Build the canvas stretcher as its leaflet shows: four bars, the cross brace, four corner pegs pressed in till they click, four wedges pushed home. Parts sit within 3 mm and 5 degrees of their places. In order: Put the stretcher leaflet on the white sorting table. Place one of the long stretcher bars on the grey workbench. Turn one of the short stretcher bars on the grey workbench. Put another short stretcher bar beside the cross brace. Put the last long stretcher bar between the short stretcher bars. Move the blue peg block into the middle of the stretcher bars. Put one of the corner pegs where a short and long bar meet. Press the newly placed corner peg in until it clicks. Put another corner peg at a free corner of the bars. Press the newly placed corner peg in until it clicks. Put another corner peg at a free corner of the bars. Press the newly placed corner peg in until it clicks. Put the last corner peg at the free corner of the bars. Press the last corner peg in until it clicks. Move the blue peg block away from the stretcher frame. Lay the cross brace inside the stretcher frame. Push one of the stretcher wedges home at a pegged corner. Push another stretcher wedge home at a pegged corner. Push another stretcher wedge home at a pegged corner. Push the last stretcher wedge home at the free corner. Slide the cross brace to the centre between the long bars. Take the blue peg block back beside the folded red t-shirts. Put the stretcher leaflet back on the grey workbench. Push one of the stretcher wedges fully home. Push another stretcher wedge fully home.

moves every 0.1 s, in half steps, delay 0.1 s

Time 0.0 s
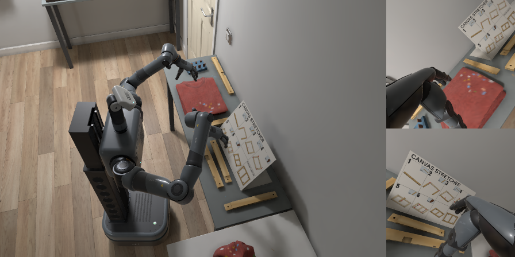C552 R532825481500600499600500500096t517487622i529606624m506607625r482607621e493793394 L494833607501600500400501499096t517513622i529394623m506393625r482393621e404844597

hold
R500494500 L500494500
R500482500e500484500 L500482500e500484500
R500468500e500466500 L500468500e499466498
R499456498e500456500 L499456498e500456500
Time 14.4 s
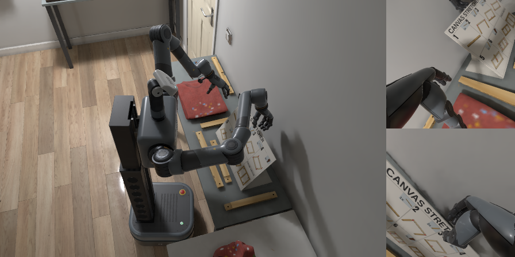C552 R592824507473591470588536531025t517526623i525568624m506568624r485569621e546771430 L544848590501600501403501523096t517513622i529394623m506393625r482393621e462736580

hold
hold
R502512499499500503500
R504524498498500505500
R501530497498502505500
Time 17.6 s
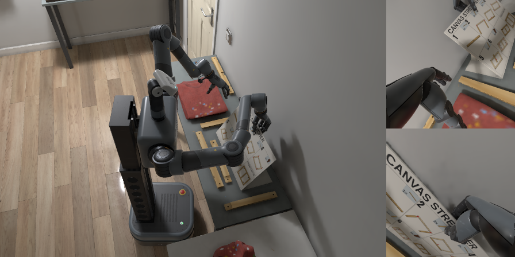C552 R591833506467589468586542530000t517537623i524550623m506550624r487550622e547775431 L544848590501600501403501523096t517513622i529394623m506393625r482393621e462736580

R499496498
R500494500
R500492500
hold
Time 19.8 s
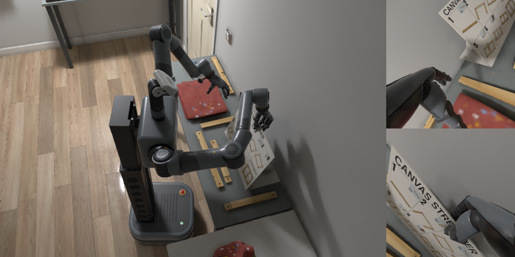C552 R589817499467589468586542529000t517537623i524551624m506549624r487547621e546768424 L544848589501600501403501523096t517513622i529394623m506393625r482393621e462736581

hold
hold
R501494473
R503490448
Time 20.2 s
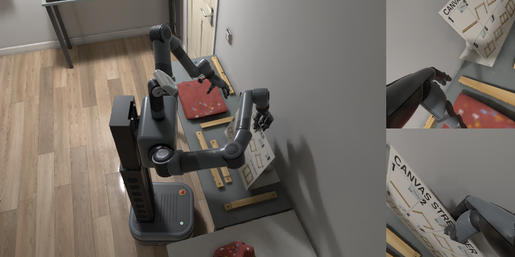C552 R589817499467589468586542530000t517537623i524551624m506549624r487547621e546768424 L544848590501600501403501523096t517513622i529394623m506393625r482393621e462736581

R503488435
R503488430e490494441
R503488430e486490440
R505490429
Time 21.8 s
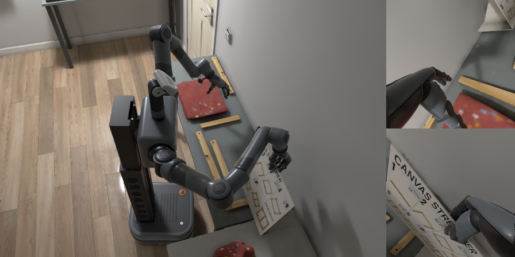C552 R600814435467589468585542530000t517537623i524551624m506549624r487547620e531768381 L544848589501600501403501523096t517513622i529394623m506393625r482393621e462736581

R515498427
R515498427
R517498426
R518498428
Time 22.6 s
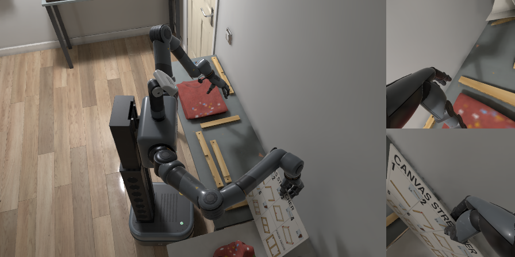C552 R607814402468589467585542531000t517537623i524551624m506549624r487547621e522770371 L544848589501600501403501523096t517513622i529394623m506393625r482393621e463736580

R518498428e490502493
R516498429e496506495
R517500431500500500500e497506497
R516504433e500504500
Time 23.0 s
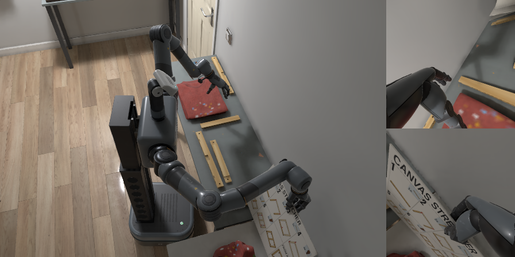C552 R611814386468589467585543532000t517537623i524551624m506549624r487547621e521770370 L544848589501600501403501523096t517513622i529394623m506393625r482393621e462736581

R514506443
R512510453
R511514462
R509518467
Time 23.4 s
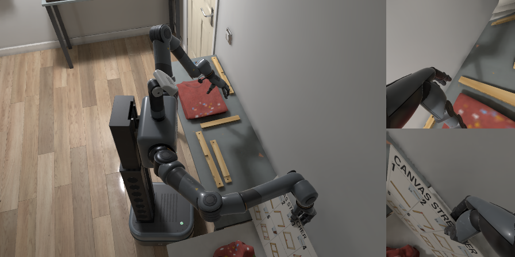C552 R614817374468589467585543532000t517537623i524551624m506549624r487547621e521771370 L544848589501600501403501523096t517513622i529394623m506393625r482393621e462736581

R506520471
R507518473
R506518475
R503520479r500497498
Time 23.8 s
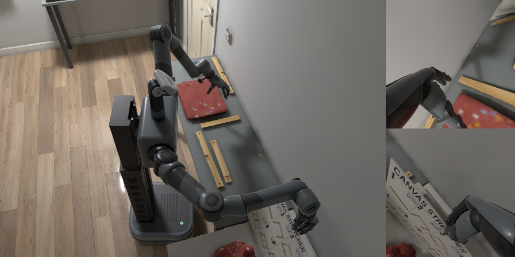C552 R616820367468589467585542532000t517540622i524550623m506548623r488545620e523774370 L544848589501600501403501523096t517513622i529394623m506393625r482393621e462736581

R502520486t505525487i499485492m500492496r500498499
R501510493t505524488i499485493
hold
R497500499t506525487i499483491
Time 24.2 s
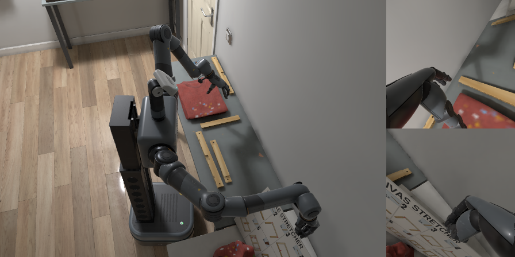C552 R617823365468589467585543532000t515544620i524550624m506549624r488543619e524775371 L544848589501600501403501523096t517513622i529394623m506393625r482393621e462736581

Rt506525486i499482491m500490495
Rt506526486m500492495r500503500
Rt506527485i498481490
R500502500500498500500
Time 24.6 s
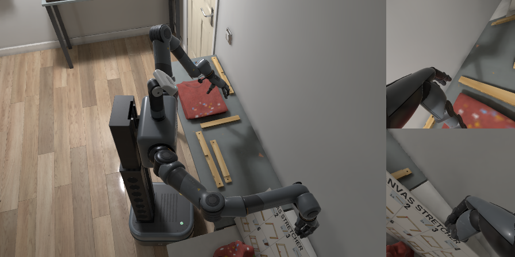C552 R616823365468589467585543532000t515545620i524550624m506548623r488545619e524775371 L544848590501600501403501523096t517513622i529394623m506393625r482393621e462736581

Rt506527485
hold
R498498501t506525486i499482490m500492495r500501500 L504500498t500498501i500502501m500503500r500503500
R493480508t504513493i499492496m500501499r499508502 L522500490t500492502i499508501m500508500r501508500
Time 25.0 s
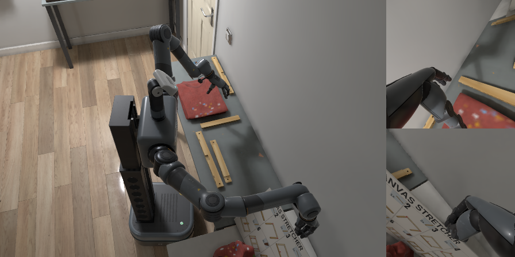C552 R616823365468589467584543532000t515545620i524550624m506549623r487546619e523775371 L544848589501600501403501523096t517513622i529394623m506393625r482393621e462736581

R485460520502500499500t501488501i501513501m500514501r498519503 L544500482t500489501i499511501m500512500r501512500
R472458546505500496500t500471503i502523502m500525502r498522502 L567502474502498499500t500489501i499512500m500512500r501512500
R459472569506502493500t500470503i502525502m500521502r498521500 L580504468t500488500i499511500m500512500r501512500
R450486584507502492500t500481502i502517501m500515501e454480471 L581502456t500488500i499511500m500512500r501511500
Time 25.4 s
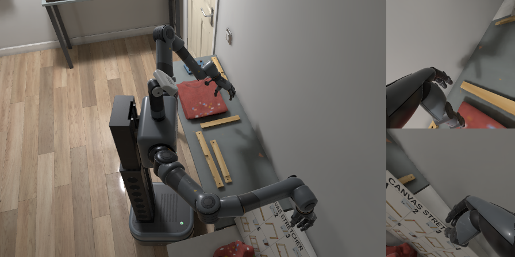C552 R612816372470590468586540533023t516527622i525567625m506568625r486567621e520772368 L556849585501600501403501523076t517500624i528408625m506407625r483407621e466739585

R449494591510502493500r499507500 L578502445t500495500i500503500m500501500r501506500
R448498594512502492500t500499500i500502499 L564504429t501482499i499510500m500505500r500504500
R449498591511500491500i500500499m500500499 L549504420t500497500i500502500m500503500
R457500575510500493500t501501500 L532502430t500489499i499508499m500506499
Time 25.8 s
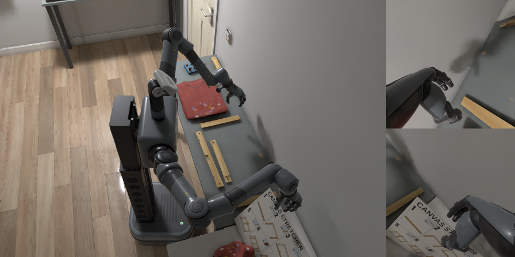C552 R601815393476594475588532535045t516516623i526578625m506578625r485577621e510769362 L571850571501600501403500522051t517485624i527419625m506415625r484416621e476747591

R468498556506502495500i500499500 L519502450501498497500t499506500i500498500m500501500
R473500547506502495500 L516502458e517526512
R474500549507500497500 L513502457e534488487
R466504561506500495500 L512504453
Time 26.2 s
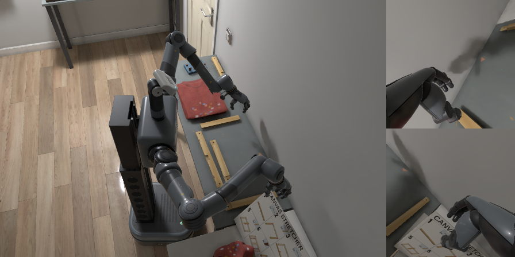C552 R594815406481596479590526536044t517516623i526577625m506577625r485577621e505768360 L575850560501600502402501521054t517488624i527418625m506417625r484417621e480757597

R457510583509500491500 L514504454
R454520591509500491500 L507502473
R455530593510502493500
R461542593508502494500e518510505 L500500500
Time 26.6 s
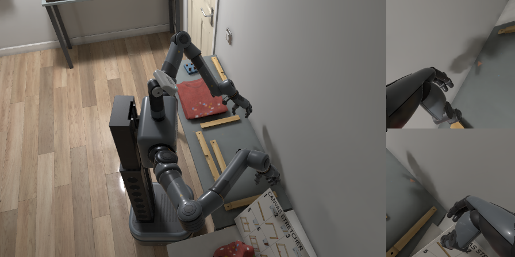C552 R585818424486598485591518537044t517516623i526577625m506577625r485577621e503768359 L577851552501600502402501521055t517489624i527418625m506417625r484417621e487754594

R464552589508500494500e526512510
R469558582508500494500
R471566581508500494500
R472568579506500493500
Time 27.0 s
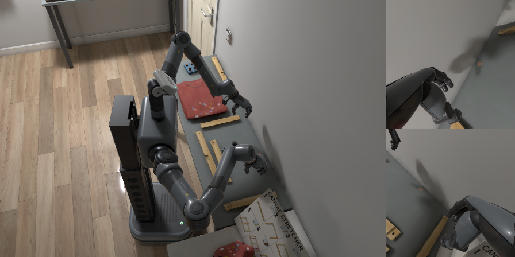C552 R577830444491599491592512537044t517516623i526577625m506577625r485577621e509772361 L577851552502600501402501521055t516489624i527418625m506417625r484417621e487755594

R470566579506500493500
R470566579506500495500
R473566580506500495500
R473568580506500495500e552560547
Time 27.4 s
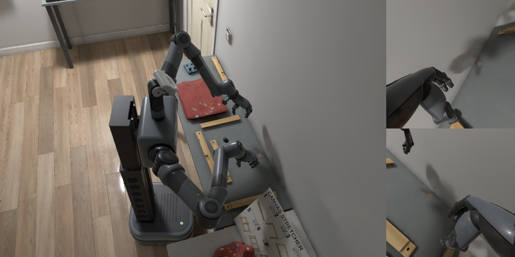C552 R571845462495600495593506537044t517516623i526577625m506577625r485577621e520783367 L577851552502600501402501521055t516489624i527418625m506417625r484417621e487755594

R473564576506502493500e546556547
R476554564506502493500
R480540549505500496500
R489520525
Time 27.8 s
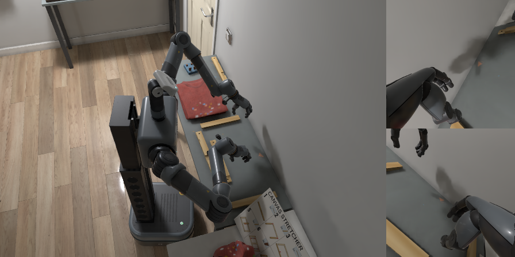C552 R566858477499600499593501536044t517516623i526577625m506577625r485577621e531796377 L577851552502600501402501521055t516489624i527418625m506417625r484417621e486755594

hold
R500500500
hold
hold
B492500500
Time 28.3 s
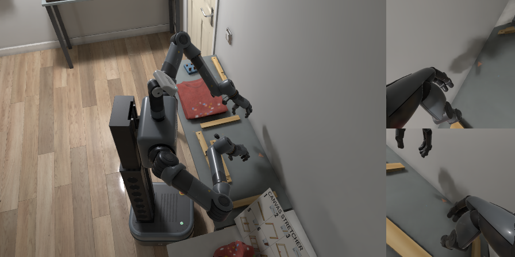C552 R565860479500600500593500536044t517516623i526577625m506577625r485577621e532799380 L577851552502600501402501521055t516489624i527418625m506417625r484417621e486755594

B477500500
R493498499502500499500 B465500500
R487492500 B462500500
R491494500 B467500500
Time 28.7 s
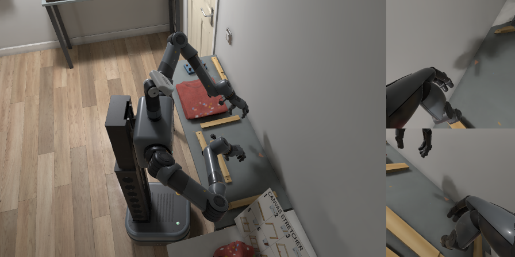C552 R557860479499600500593501536044t517516623i526577625m506577625r485577621e523799380 L570852552501600501402501522055t516489624i527418625m506417625r484417621e478755594

B481500500
hold
hold
hold
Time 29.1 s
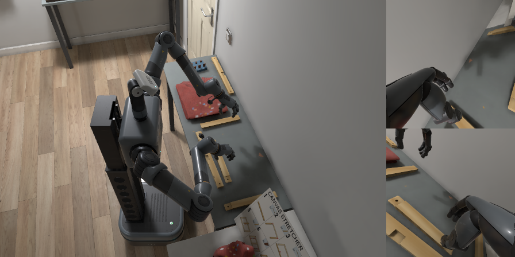C552 R546859479500600501593499537044t517516623i526577625m506577625r485577621e514799380 L558851552502600501402502521055t516489624i527418625m506417625r484417621e468755594

hold
hold
hold
hold
